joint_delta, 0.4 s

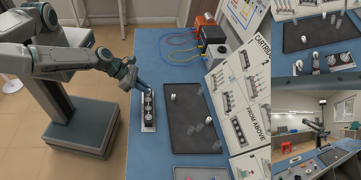R joints 80 73 67 136 26 -43 89, 540 -122 117, 76 4 -65, 5 -100 0, 13. Torso joints 533. Base. Camera 617 -579 652, -18 63 -76, 97 22 -4

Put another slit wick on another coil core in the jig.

R496521485494479494499487 B500500500
